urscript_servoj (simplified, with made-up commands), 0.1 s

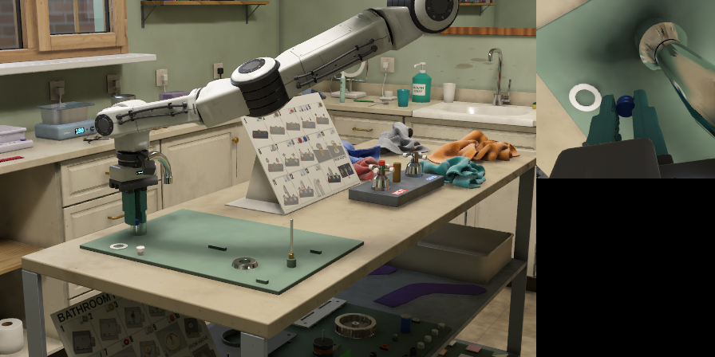R joints -39 64 82 46 -66 -78 24, 929 112 64, 1 0 -100, -52 -85 0, 17. Torso joints 586. Base. Camera 190 1589 529, 27 -94 -23, -96 -28 0
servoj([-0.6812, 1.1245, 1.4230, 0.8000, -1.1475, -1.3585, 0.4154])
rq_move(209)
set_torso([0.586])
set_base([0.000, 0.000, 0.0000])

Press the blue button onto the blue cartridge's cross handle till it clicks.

servoj([-0.7429, 1.1640, 1.4224, 0.9825, -1.1536, -1.4615, 0.3670])
rq_move(232)
